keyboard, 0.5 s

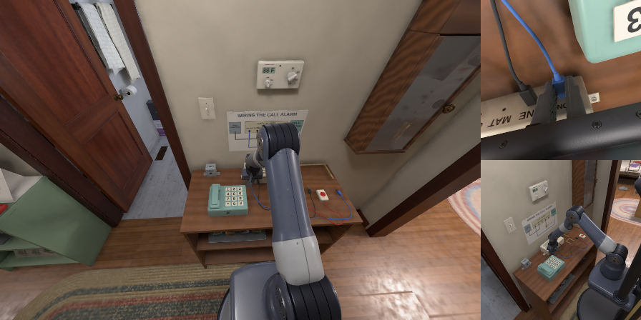R 61 744 587, -1 98 21, -100 0 -6, 14. Base. Head -3 44. Camera 787, 0 69 72, 100 0 0

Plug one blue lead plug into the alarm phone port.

> r1 w2 z18
